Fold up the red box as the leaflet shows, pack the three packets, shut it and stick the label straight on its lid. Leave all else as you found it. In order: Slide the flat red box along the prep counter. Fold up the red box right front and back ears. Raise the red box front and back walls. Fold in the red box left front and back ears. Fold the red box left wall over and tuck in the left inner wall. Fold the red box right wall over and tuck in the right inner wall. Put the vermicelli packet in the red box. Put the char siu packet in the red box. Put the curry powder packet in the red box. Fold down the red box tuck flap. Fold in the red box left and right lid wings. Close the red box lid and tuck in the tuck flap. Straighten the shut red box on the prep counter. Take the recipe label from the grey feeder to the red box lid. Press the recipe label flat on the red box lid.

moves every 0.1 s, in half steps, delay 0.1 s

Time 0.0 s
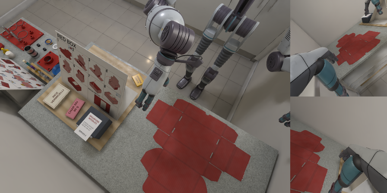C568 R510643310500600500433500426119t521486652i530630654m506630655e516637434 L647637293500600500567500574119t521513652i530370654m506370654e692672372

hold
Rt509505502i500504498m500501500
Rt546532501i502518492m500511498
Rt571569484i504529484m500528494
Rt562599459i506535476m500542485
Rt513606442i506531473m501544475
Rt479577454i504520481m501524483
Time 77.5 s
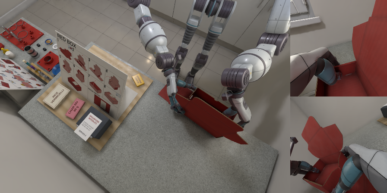C568 R558681319580534451449497414119t518480647i530642644m507639649e490650475 L601681286478593469419500558004t523451651i531428654m506425653e674660394

Rt502503501m500499500 L499522502t504471486i498524489m500507497
Ri499502500m500498501 L499530502e505502503
Ri500500501 L500534503t504472487
L500538503
L500540503
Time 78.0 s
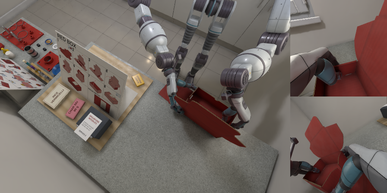C568 R558681320580534450448497414119t519481647i530645644m507640649e490651475 L601681286477592468419501559003t522450651i529428654m506425652e675660394

Rt500502501
Rt500501501
hold
Rt501500500i499499500m499497501
hold
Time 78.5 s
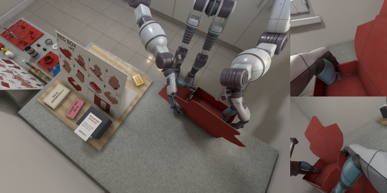C568 R558682320580534450448497414119t519480648i530645644m507640649e490651475 L601681286477592468419501559003t523449651i529427654m506425652e675660394

Lt502474488i500523491m500506498
Ri500501500 L500536500t501487495i500511496m500503499
Rt500501500i500499500 Lt500501500i501500500m500501500
L500526500i501500500m500499500
Rt499502501 L497498498i500500499
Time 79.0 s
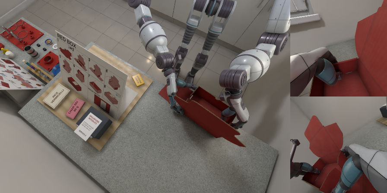C568 R558682320580534450448497415119t520478647i530644643m506640649e490652476 L602685286478593469419500559007t524452651i529426654m506424652e675661394

Rt498504502i501499501 L497486498500500503500t499500499i500500499m500499500
Rt502506502i500500501m500497500 L497482500t500501500i500500499m500499500
Rt503506502i500499500 L500480503t500506500i500496500m500495500
L500474503501500498500t499514501i500491500m500489501
L499458502502498494500t498517501i501490500m500488501
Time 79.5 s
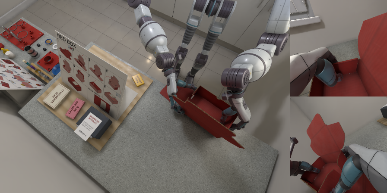C568 R558681319580534450448497415119t521483648i530643644m506637650e490651475 L601679286477592469419499559022t523460652i529419654m506416653e674660393

Rt501500500m500502499 L497444500502498490500t498516501i501492500m500490501e489480468
Rt500491496i500498503m500505498 L493434500503498485500t499511501i501496500m500498501
L490436500503498478500t500503501i501497500
Rt500493497i500498503 L482456502505498472500i500499500m500504500
L472486502507498469500m500505500
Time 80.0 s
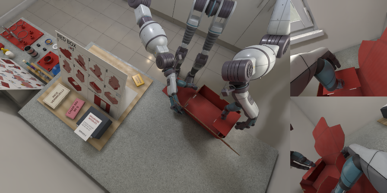C568 R558681319580534450448497415119t521476645i530641646m506641648e491651475 L599663286492595471419511557045t521475653i530410654m506409654e668653383

L462510502509496467500m500505500
L460518501506496467500t501493499i500503500m500501500e425490489
L470516501504498473500t502480496i500513498m500504499e431506508
L485512504t504468491i500521495m500509497e461510514
Lt504469490i500521494m500511497
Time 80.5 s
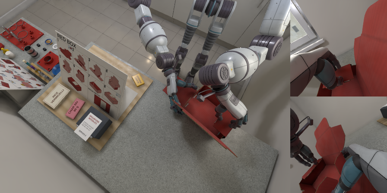C568 R558682320580534450448497415119t522475645i530641647m506641648e491651475 L592665287516596476422527557015t523455649i530422652m506417653e653651380

Lt499516504i500493502m500498501
Lt498526507
Lt498526507
Lt499518504
Lt499513502
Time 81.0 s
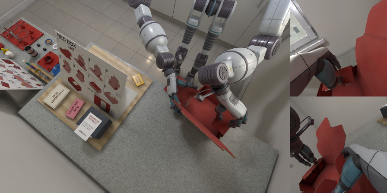C568 R558681320580534450448497415119t522475645i530641647m506641648e491651475 L593665287515596475422527556030t521466653i530416654m506415654e653651380

Lt500511501
Lt501509501
Rt500498499i500501499m500502499 Lt501509501i500498500m500498500
Rt499495497i500505496m500505496 Lt501512501i500494500m500494500
Rt498492496i500508494m500508494 Lt501516500i500491500m500491500
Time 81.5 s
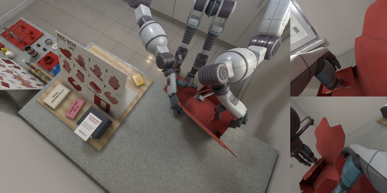C568 R558681320580534450448497415119t522473644i530642646m506643646e491651475 L593665287515596476422527556039t521473653i530413654m506413654e653651380

Rt498490493i500511491m500510491 Lt500520500i500490500m500490500
Rt501490492i500511491m500511491 Lt500523499i500489500m500490500
Rt502491491i500511490m500511490 Lt500524498i500489500m500489500
Rt501494494 Lt500522498
Rt500495495i500504496
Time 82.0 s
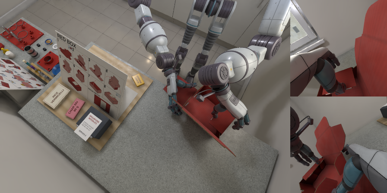C568 R558681320580534450448497415119t522458633i530659632m506659633e491651475 L593664287515596476422526556075t522492652i530397654m506397654e653651380

Lt500513499
Lt499510499
Lt499508500
Lt499507500
Lt499506500
Lt498506500
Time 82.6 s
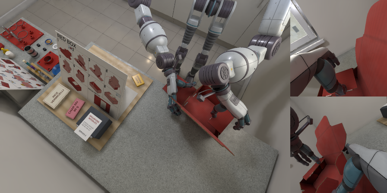C568 R558681320580534450448497415119t521455630i530660631m506660632e491651475 L593664287514596476422526556076t522492653i530396654m506396654e653651380

Lt498506500
Lt498505499
L500512500t498504499
R506504499500502500500 L505512496501504506500
R512506501502506501500 L513512492504510515500t498502500
R517508504502506501500 L519512491505514521500t499501500
R515506503500506503500 L521512491504514522500t499499500
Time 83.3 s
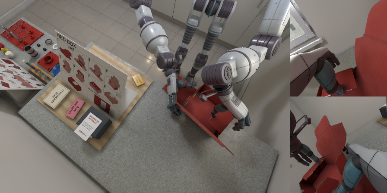C568 R560682320578535449446497416119t521455630i530660631m506660632e495655477 L593665286506597478422518560078t522494652i530396654m506396654e657653382

R515508503500508503500 L521510491504514522500t498496500
R515508503500508500500 L520510489504514522500t498495500
R515510503500508500500 L518508488503514524500t497495501
R513508502502508501500 L520508489503514524500t497494501e542510517
R515510503502506501500 L519512494506508526500t497494501e533512519
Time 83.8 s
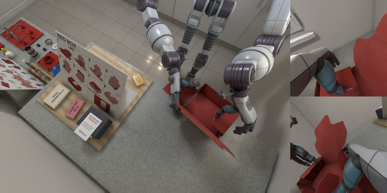C568 R563684320575536444441497419119t521455630i530660631m506660632e506663482 L597666284482597483429500570076t522492653i530396654m506396654e666656387

R515508503500506500500 L517514500508502527500t497493500e520514524
R514508500500508500500 L512516501509498529500t498495500e509516526
R514504498498512499500 L512516501511496530500
R515504496498512499500 L513518502511496530500
R515504496498512499500 L515518503511496530500
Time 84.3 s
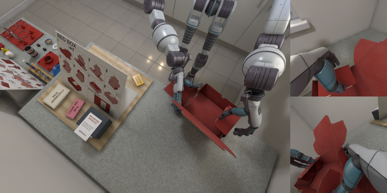C568 R567685320570535438435497424119t521455630i530660631m506660632e520670485 L599669283458590491432475569071t521487653i530396654m506396654e668660393

R513502495498512499500 L513516502509498529500t498498500
R513506495500512497500 L510516502509498529500t498499500
L506512502506498519500t498500500
R504502498500504500500t500501500 Lt498501500
Lt499502500
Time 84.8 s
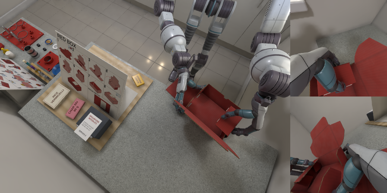C568 R569685319566534433429497429119t521455630i530660631m506660631e532674487 L601671284439579496438455565070t521485653i530396654m506395654e668663397

hold
Lt499503500m499501501
Rt501502502i500498502m500499502
Rt501506504i500494505m500495505
Rt501508509i500491508m500492508 Lt500502500m500502500
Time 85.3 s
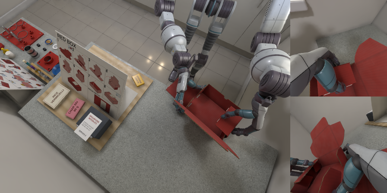C568 R569685319565534433429497430119t521455630i530659632m506660633e532674487 L601671284439579496438456565072t520488653i530396654m505395655e668663397

Rt500512511i500490509m500490509
Rt500512510i500489509m500489509
Rt500505504i500501499m500489508
Rt500501499i500499500m500492506 Lt501499500m500503499
Rt500505501i500495502m500501498
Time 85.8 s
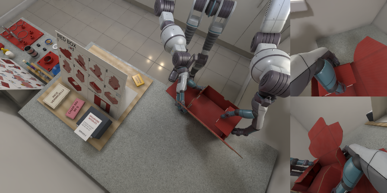C568 R569685319565534433429497429119t521462637i530651639m506644646e532674487 L601671284439579496438456565074t520489653i530396654m506395655e668663398

Rt500505502
Rt500506505i500494504m500502497
hold
hold
Lm499503500
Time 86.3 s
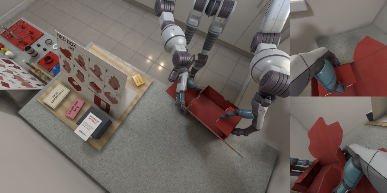C568 R569685319565534432429497430119t521463638i530649641m506645644e532674487 L601671284439579496438456565073t521488653i530396654m506395654e668663398

hold
Lm499504500
Rt500503502i500496502 Lm500504500
Rt500501501i500499501
Rt500500499i500501500
Ri500501499m500501499 Lm500504500
Rt500500498m500502499
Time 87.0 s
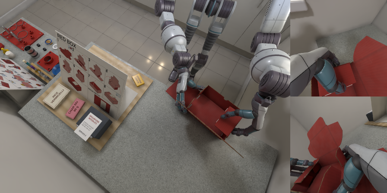C568 R569685319565534432429497430119t521462637i530651640m506645644e532674487 L601671284439579496438456565073t521488653i530396654m506395654e668663398

Ri500501498m500502498
Rt501499498i500503497m500503497
Rt501498497i500504497m500504497
Rt501497496
Ri500501499
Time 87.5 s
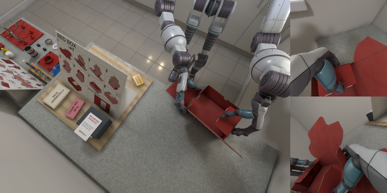C568 R569685319565534433429497430119t520459632i530655637m506650640e532674487 L601671284439579496438456565072t521488653i530396654m506396655e668663398

R500500500t501499498
R493500507
R484500516t502501500i500497502m500501500
R478498524t502503505i500493505m500497503 Lm500502499
R480494528t501507508i500490508m500493507
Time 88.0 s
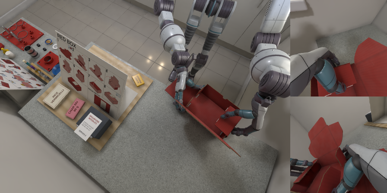C568 R566685322565534432429497430119t521460634i530651638m506650640e530673490 L601671284439579496438456565071t521488653i530396654m506398654e668663398

R486488524497500500500t500510508i500489508m500490508 Lm500499500
R490482518495502504500t500512508i500489508m500489508 Lm500498500
R495478514494502505500t500509506i500493505m500489507 Lm500498500
R497480515494502505500t500506504i500503498m500489506 Lm500498500
R497480515494500505500t500503502m500489504
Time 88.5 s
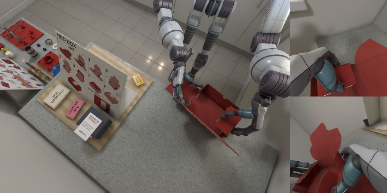C568 R564681327563534430428492431119t521475646i530640648m506634653e530674496 L601671284439579496438456565072t521488653i530396654m506396654e668663398

R496480512494500505500t500503502m500489502
R498472506494500501500t500506503m500489500
R503466500494500498500t500509505m500495500e498500499
R503462495495500497500t500510505m500495500e495498494
R503464495497500498500t500511504e497500493
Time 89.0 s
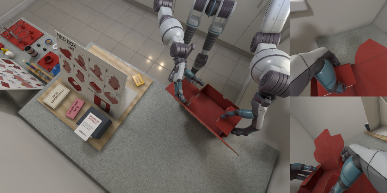C568 R564673328563531429428488432119t521484651i530645644m506621654e530674497 L601671284439579496438456565072t521488653i530396654m506396654e668663398

R503462495498500496500t500511502e499500492
R503466495498500496500t500507501i500499501e500500493
R509472487497500498500t500507502i500493503m500497500e506500485
R517486480t500520503i500483507m500492500e513502478
R521496473t500499500i500499501m500501500e518504474
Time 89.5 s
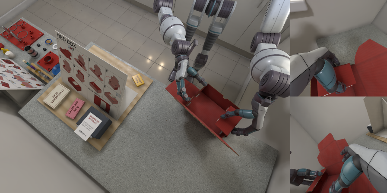C568 R566665325563528428428488432105t521500655i530637648m506615654e531674493 L601671284439579496438456565072t522488653i530396654m506396654e668663398

R521496473t500496498i500501501e520504472
R515502479t500491497i500501501e517502480
R506512487t500498499i500493505e512502489
R502508494i500490505e505502496
Rt500501500i500489504e501502498
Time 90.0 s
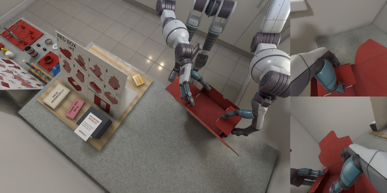C568 R569666321563528428428488432108t521497654i530633652m506618654e534675489 L601671284439579496438456565072t522488653i530396654m506396654e668663398

R500500500i500489502
Ri500492501
Ri500494500
Rt500510501i500494501m500496500
R502500501t500499500i500498500m499500500
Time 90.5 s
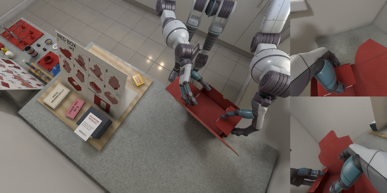C568 R569666321563528428428488432097t521500654i529618655m506618654e534675489 L601671284439579496438456565072t522488653i530396654m506396654e668663397

R502498501m500501500
R502498501t500495499m500502500
hold
hold
hold
R498502510500504500500
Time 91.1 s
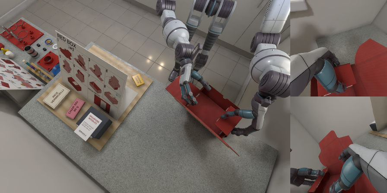C568 R569666321563528428428488432100t521498653i529618655m506618654e534675489 L601671284439579496438456565072t522488653i530396654m506396654e668663397

R493506520498506499500 Lt499500499
R496512517
R497514508500502500500
R499512502
hold
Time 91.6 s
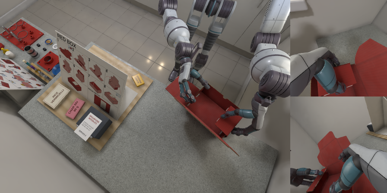C568 R568668324561528426426488434100t521498653i529618655m506618654e539676493 L601671284439579496438456565072t521488653i530396654m506396654e668663397

hold
Lt500500501
Rt500502500i500498500m499498500
R498504499500500500500i500499500m499500500 Lt501500501
R498506499499498502500t500515501i500491501m499495500
R500508500t500531500i500481501m499489500 Lt501499500
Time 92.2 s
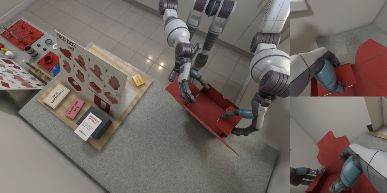C568 R568668324561528426426487434097t522499653i529617655m507618654e539676493 L601671284439579496438456565073t521489654i530396654m506396654e668663398

R500508500499500502500t501542497i500474500m500484500
Rt501535494i500477498m499483499
R501508498499500502500t501526492i500478495m499479497
R501506498499500502500t498481502i500506500m499491500 Lt499500499
R500506500499502502500t497476504i500510501m499493501
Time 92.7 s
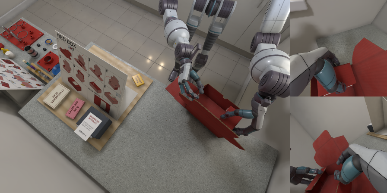C568 R568669324561528426427484434021t524548648i529582652m506596653e539676493 L601671284439579496438456565072t522488653i530396654m506396654e668663398

R500506500498502503500t498474504i500514502m499501502 Lt499500500
R502510501t497488501i500501500m499496501
R503512500498500503500t497492501i500499500
Rm498496500
Rt496496500
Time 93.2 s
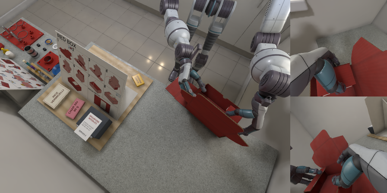C568 R568669324560527425427480435052t523521653i529594654m507593655e541677494 L601671284439579496438456565073t521489653i530396654m506396654e668663398

R501512498502502501500m498499500 Lt501499500
Rm498500500
Rt495497500m498501500
R500514497501500498500t495498500
Rt495498500m499501500
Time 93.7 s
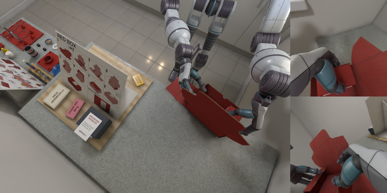C568 R568669324559528424427479435051t523521654i529593654m506592655e542677494 L601671285439579496438456565073t521489653i530396654m506396654e668663398

Rt494498499m499501500
Rm499502500
R500512497t494497499i500502500m499503500
R500506497t493493499i500505500m498507500
R500498497t494488499i500508500m498511500
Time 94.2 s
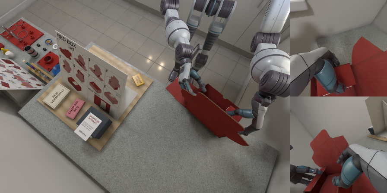C568 R568669324559528424427480435053t522521653i529594654m506595654e542677494 L601671285439579496438456565073t521489653i530396654m506396654e668663398

R502490497t495484499i500510500m498514500
R503484500t497482499i500511500m499516499
R502484501501500498500t499482499i500511500m499516499 Lt500498500
R499488504502500497500t502487499i500511500m501509500
R499492509501498496500t504492500i500511500m502505500e480494503 Lt499500500
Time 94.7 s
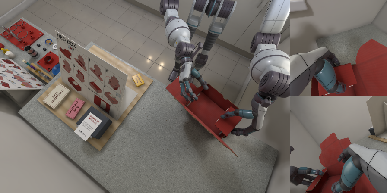C568 R568666324559528425426481435096t517498652i530611655m504618654e541677494 L601671284439579496438456565072t522488653i530396654m506396654e668663397

R499492509501498496500t504496501i500511500m502504501
R497492508503500495500t503497502i500507501m501507501 Lt500501500
R500496507t501494500i500506500m500510500
R501500508501498498500t500492498i500510497m500511498
R504502508500496500500t500490496i500512495m500511496
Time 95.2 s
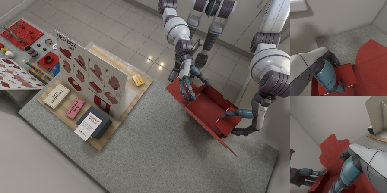C568 R568664326561528425426485434119t521488652i530625655m506628655e537676495 L601671284439579496438456565072t522488653i530396654m506396654e668663398

R506504509500496500500t500488494i500513493m500511494
R506504509t499489493i500511493m500510494
R506506509500496500500t500493495
R506504509m500503498
R504504508500496500500t502499499 Lt499500500
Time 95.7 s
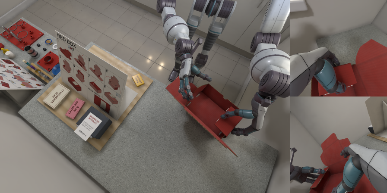C568 R570664328563528427428484432119t521474645i530642646m506643647e535675497 L601671284439579496438456565072t522488653i530396654m506396654e668663398

R506506509t500500499
R504506508499498502500
R506506509499498502500t499500500
R504502505500498500500
hold
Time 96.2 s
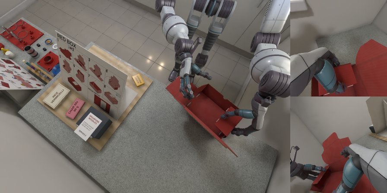C568 R571665331564528428430484431119t521474644i530643645m506643647e533675498 L601671284439579496438456565072t521489653i530396654m506396654e668663398

hold
hold
R503508500500500507500t499498498i500502498m500502498
R507514500497502515500
R509516501497504518500t500498499
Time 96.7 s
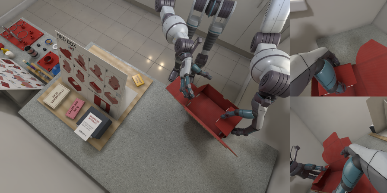C568 R571666331563529429431481431119t521473643i530644645m506644646e534675499 L601671284439579496438456565072t521489653i530396654m506396654e668663398

R510514500499504519500
R510512500499504519500t501499500
R508514499497504518500 Lt499499500
R512512494499506512500
R516508487503510507500
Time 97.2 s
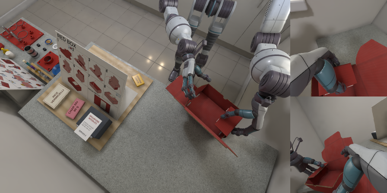C568 R573670330555538426432468434119t521471643i530645644m506645645e543677499 L601671284439579496438456565072t521488653i530396654m506396654e668663398

R519508484504512501500
R517508483504512501500e568506487
R510510490507508497500e541504490
R502510497507504493500t500502501i500499501m500499501e515502496
R497508500t500505503i500496503m500495503e498500499 Lt500500501
